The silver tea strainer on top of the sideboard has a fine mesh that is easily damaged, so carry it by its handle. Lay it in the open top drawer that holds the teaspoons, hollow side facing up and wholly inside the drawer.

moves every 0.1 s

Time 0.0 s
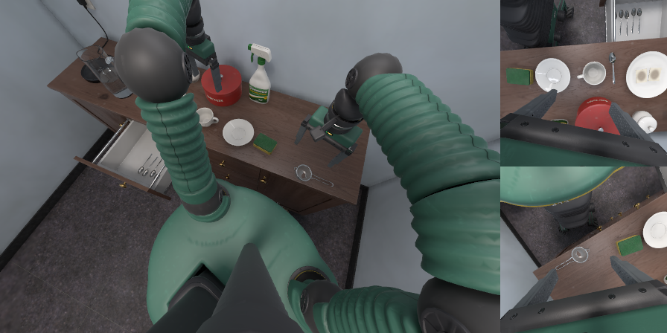C569 R550618307500600500423500564110e547539229 L459618380500600500423500564110e466542302

R500499498 L500498498500500500460
R506498492 L507500494500502500460
R515497482 L517503487500505501460
R524497471 L527504480500508501463
R531498463 L534506474500510501500
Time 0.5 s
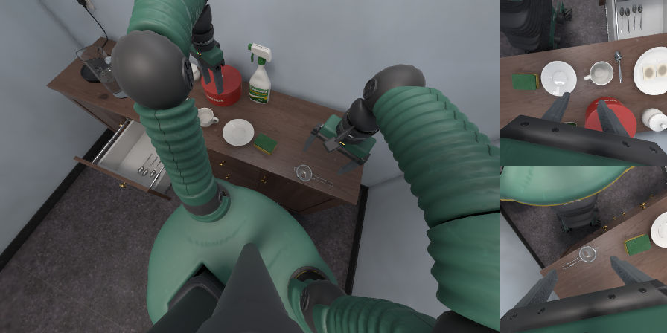C569 R557618298500600500423500564110e546537223 L468621374499600500429500570052e468540298

R535498459 L540508470500511501500
R537499457 L544509469500513501500
R538499456 L544510469500513501500
R539499456 L545510468499513501500
R539498456 L545510468499513501500
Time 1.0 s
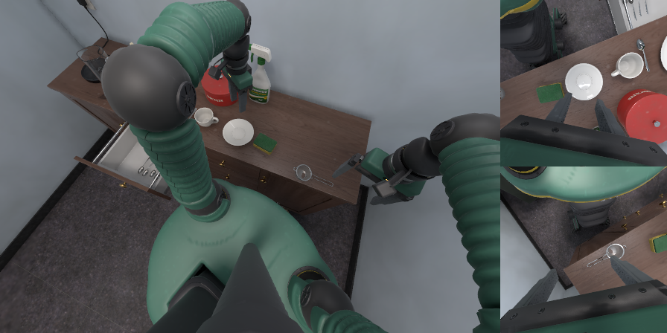C569 R577618277500600501423499564110e542536209 L491627359496600500447498585050e471537287

R539499456 L545510468499514501500
R539499456 L545510468499514501500
R539499456 L545510468500513501500
R537499458 L545510468499513501500
R535499460 L545510468499513501500
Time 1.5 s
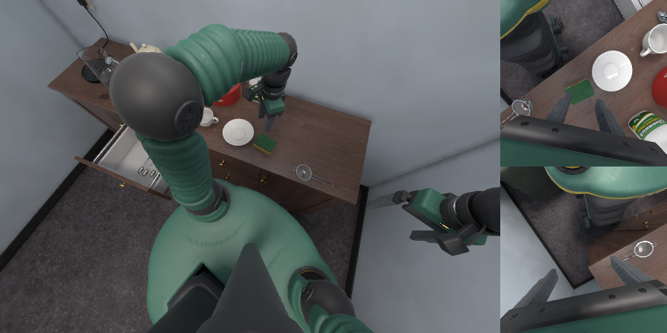C569 R597618255499600501423499564110e539536203 L515633342493600500470498595050e474537284

R530498466 L545510469499513500500
R524498473 L545511468499513500500
R515499482 L544510469499514501500
R506499492 L544510469500514501500
L545511469500513500500
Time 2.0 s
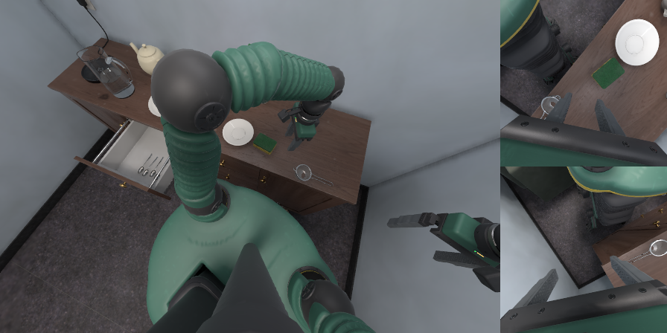C569 R605618245500600500423500564110e540536204 L539639326490600502495498600050e482539288

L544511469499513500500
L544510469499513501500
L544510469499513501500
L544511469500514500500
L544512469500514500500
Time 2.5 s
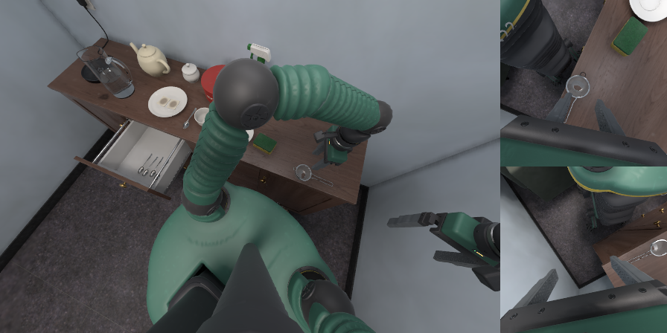C569 R605618245500600500423500564110e540536203 L563646310489599503520499598050e498546294

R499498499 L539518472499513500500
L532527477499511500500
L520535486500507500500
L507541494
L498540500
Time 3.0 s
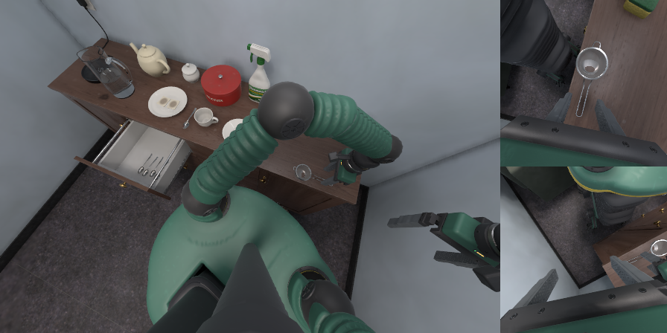C569 R605618245500600500423500564110e540536204 L575664301487599504533500595050e514557296

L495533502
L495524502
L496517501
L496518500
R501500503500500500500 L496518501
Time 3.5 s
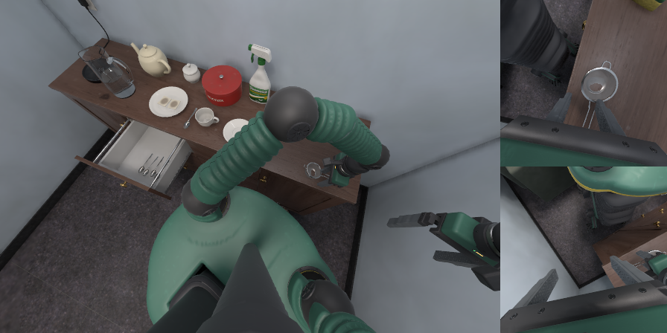C569 R606618245500600500423500564110e541536205 L575670303489599508533496594051e518559298

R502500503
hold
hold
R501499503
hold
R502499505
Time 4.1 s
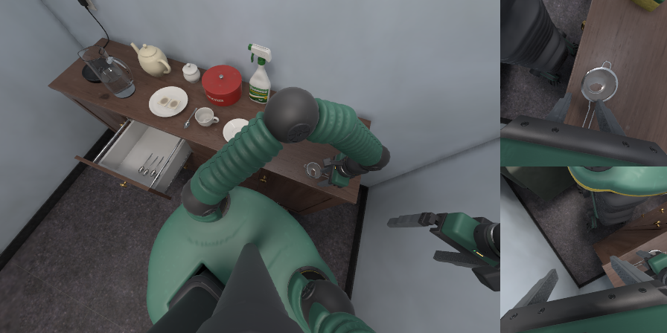C569 R606618245500600500423500564110e541536205 L575669303489599509533495594051e518559297

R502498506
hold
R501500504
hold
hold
